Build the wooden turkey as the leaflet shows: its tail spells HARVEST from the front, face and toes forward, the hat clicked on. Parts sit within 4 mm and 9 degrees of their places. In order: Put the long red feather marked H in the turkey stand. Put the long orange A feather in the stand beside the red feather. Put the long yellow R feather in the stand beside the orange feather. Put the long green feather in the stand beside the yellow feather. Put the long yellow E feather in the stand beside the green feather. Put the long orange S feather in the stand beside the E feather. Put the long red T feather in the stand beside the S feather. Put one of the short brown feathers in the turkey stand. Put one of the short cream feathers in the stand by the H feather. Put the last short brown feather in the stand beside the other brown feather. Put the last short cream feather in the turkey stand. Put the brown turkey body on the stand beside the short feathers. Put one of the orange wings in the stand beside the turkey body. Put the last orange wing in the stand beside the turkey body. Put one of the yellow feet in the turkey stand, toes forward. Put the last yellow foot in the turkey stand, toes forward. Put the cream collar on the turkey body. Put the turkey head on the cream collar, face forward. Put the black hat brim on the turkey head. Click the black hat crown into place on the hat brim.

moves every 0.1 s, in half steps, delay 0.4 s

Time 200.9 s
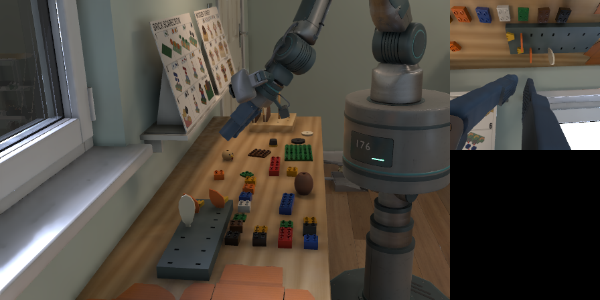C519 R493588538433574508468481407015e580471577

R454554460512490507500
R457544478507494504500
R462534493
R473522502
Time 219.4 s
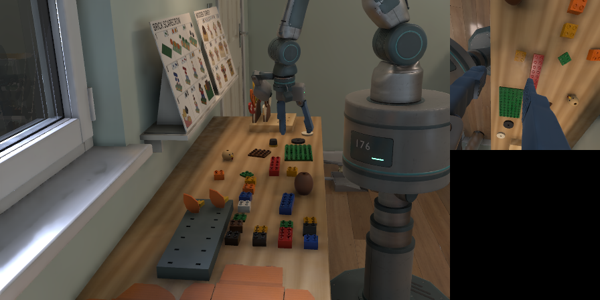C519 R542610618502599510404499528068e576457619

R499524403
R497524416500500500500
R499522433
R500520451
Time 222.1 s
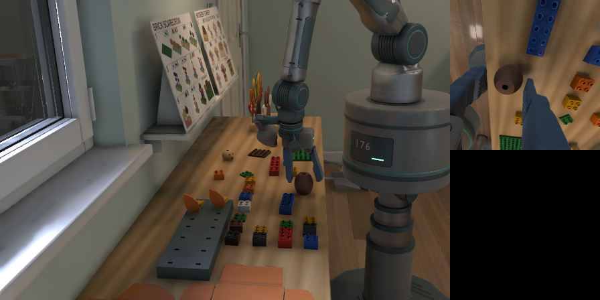C519 R542633581504599514404500529068e564478588

hold
hold
R502498501500500500477
hold
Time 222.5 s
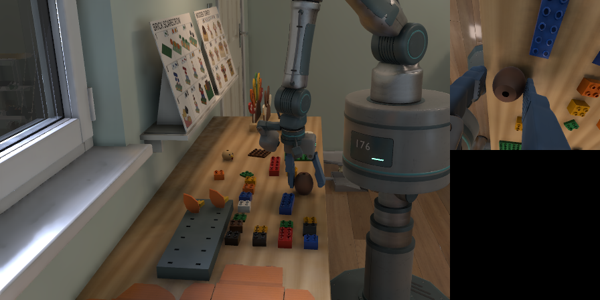C519 R544636581504599514404500529068e563480586

hold
hold
hold
hold
R502488501500500500490
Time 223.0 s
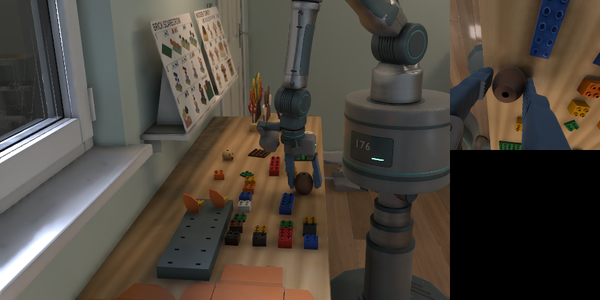C519 R544636581504599514404500529053e563480586

R503476502
R502458508
R502446520
R503440544
R503444568
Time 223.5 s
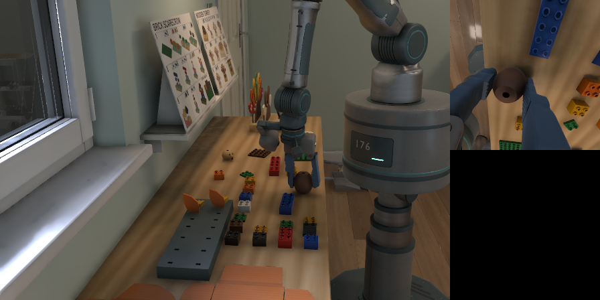C519 R543633581504599514404500529052e564478587

R504452589
R506462602
R507468607500496500500
R506472609500490500500
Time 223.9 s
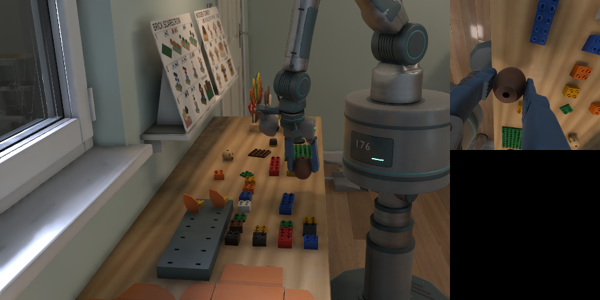C519 R544622589504599513404500529052e569468596

R506474609500480500500
R506474609500470500500
R504474608500464500500
R506474609500462500500
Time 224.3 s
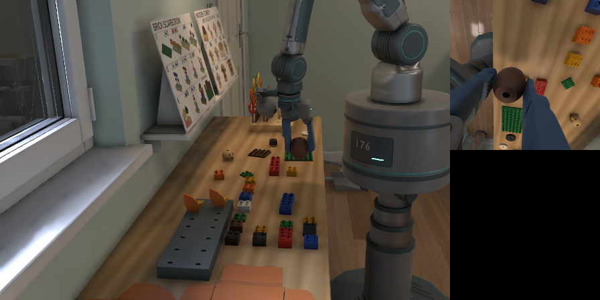C519 R544616611504599512403501526052e571461612

R506474609500460500500
R507474607500460500500
R507474607500462500500
R504474608502462501500
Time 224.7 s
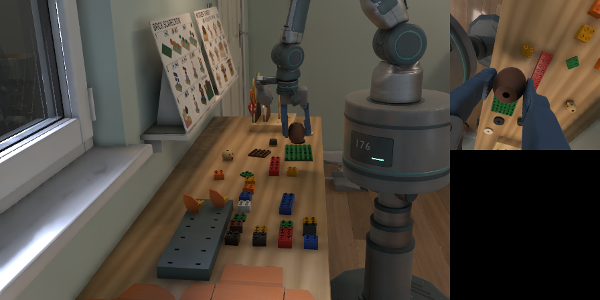C519 R545611634501599511400501502052e575457628

R506474609502460501500
R506474609502460501500
R506474609502460501500
R506476609502460501500
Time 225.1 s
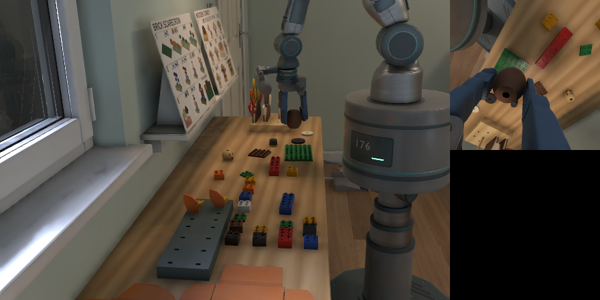C519 R546606656498600509403500474052e582453642

R506476609502462501500
R505476611502462501500
R506476612502460501500
R507476610503460499500
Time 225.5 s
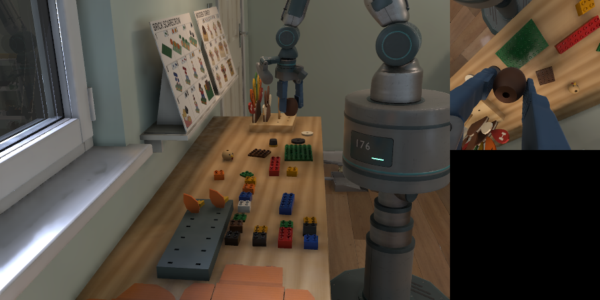C519 R547602679495600508415499448052e589452653

R507478610504462500500
R506480609503462502500
R506480609503460502500
R506482609503460502500
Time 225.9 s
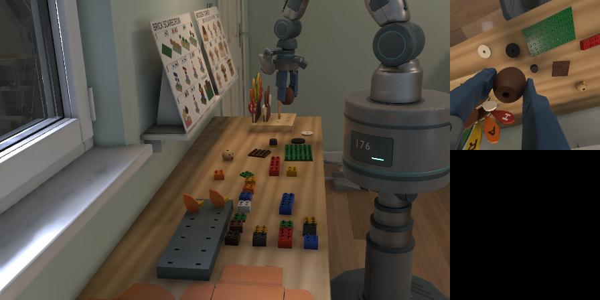C519 R549597701492600506432499426052e593453663

R507484607503462502500
R507486603503464502500
R508490594503470502500
R506494581503478502500
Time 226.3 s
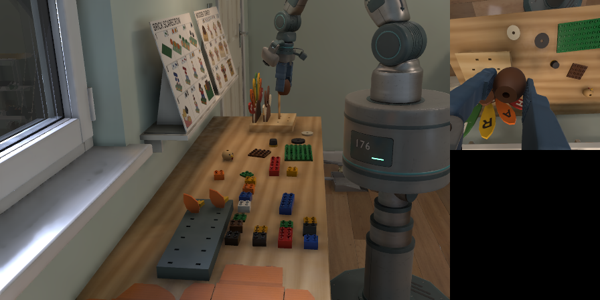C519 R550593724489599505456499410052e596457673

R505500564503488502500
R504506547503494499500
R503510530
R501510514
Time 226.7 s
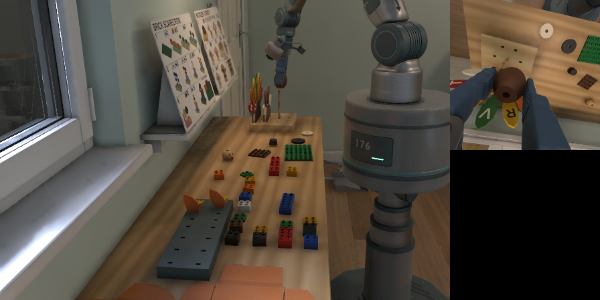C519 R551592744487599503477500403052e596462684

R501504503
R500498500
hold
hold
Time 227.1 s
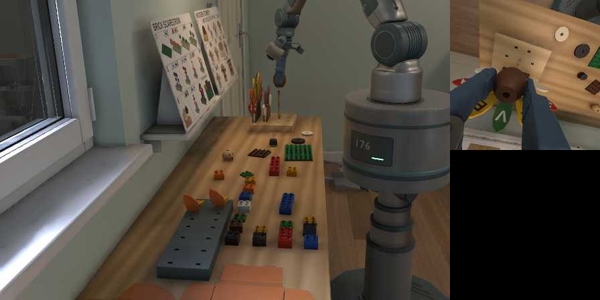C519 R551594752487599503479500402052e596466688

R501498498
hold
R502498497
R500498496
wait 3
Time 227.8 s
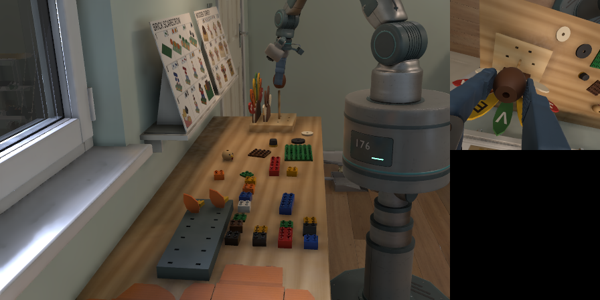C519 R551594752487599503479501402052e596466689

R501502498501500503500
R499506497
R499510497
R499512497
R501516498
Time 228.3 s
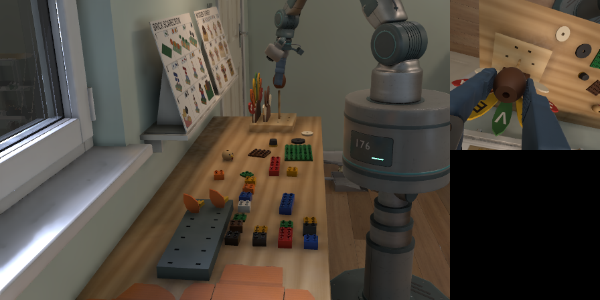C519 R551594752487599504479501402052e596466689

R501520498
R501530498
R501542498
R501550498
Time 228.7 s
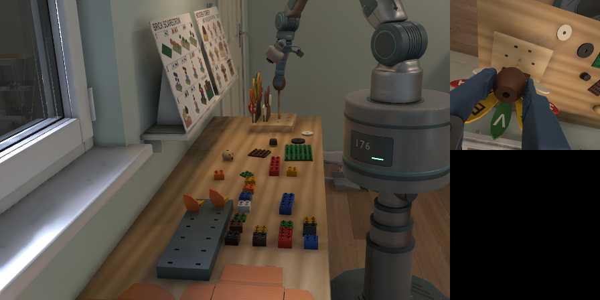C519 R551597752486599504479501402052e595468690

R501554498
R501554498502498501500
R501556498
R502554497
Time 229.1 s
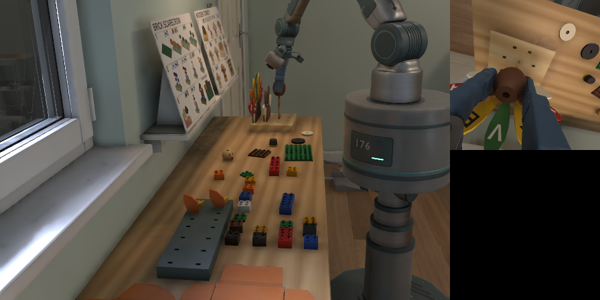C519 R551605752486599503479500402052e593472694

R501552498
R501544498
R501536498
R501522498
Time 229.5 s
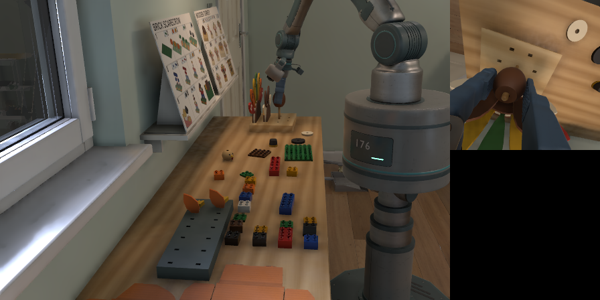C519 R551617751486599504480501402052e589479699

R501512498
R501504498
hold
hold
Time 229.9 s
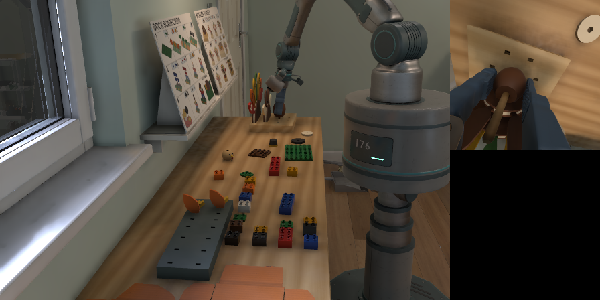C519 R551626751486599504480501402052e587484702

R501498498500500500510
R501498498500500500509
hold
hold
hold
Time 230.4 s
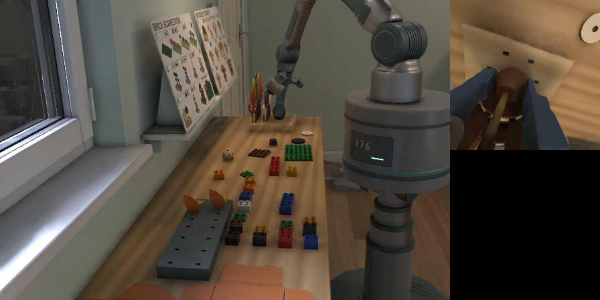C519 R551628751486599504480501402052e587485703

hold
R502490497
R502482492
R504470493
R506462494
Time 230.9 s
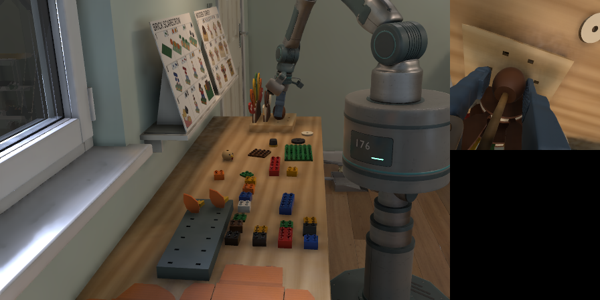C519 R551628751486599504480501402061e587485703

R507454497
R508452498
R509442496
R510430495
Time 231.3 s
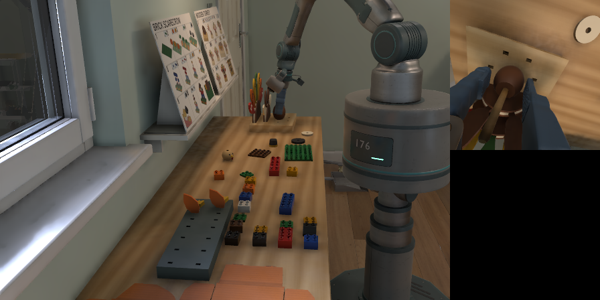C519 R551623751486599504480501402061e589481700

R510416487
R509408477
R501414456
R490426435
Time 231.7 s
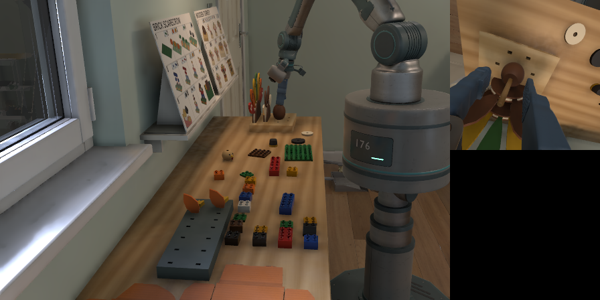C519 R553611750485599504480501402061e593473695

R481444416
R476458401
R472474393
R468484391
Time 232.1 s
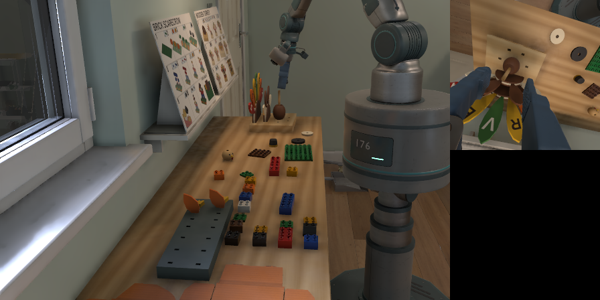C519 R553594742485599504480501402061e597461683

R466492390
R466498390
R467502389
R469504390497500501460
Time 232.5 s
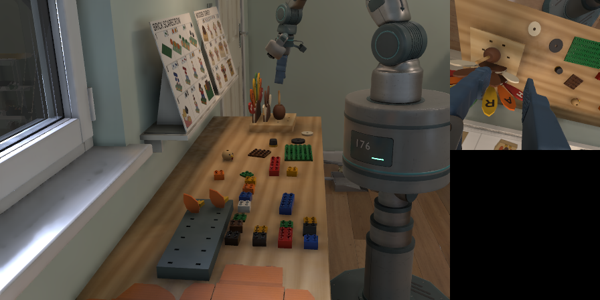C519 R547588721486599505480502402061e598454668

R469508390497500501460
R468510391499500502460
R471512391497500501473
R471512391
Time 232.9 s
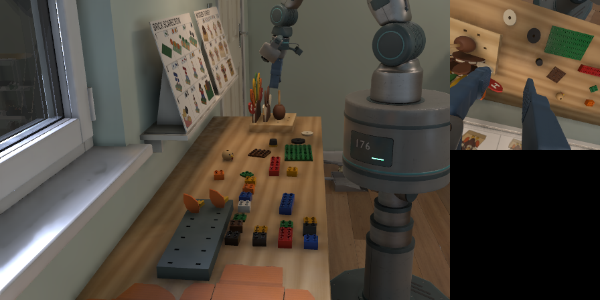C519 R540588698486599505480502402060e596450657

R470512392498500499500
R471514391
R471516391497498498500
R472518389496498495500
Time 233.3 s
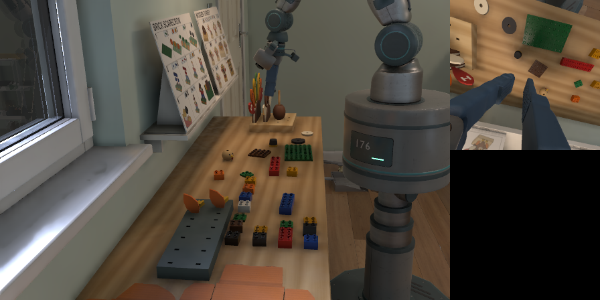C519 R534591675486599504480502402021e593449648

R471518391496498495500
R471518391496498495500
R474518390496498495500
R471518391496498495500
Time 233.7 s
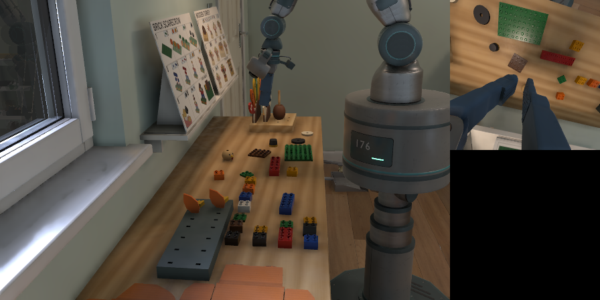C519 R527594653489599504480502402016e586451639

R471520391498498496500
R471520391496498495500
R471520391496498495500
R467518393496498495500
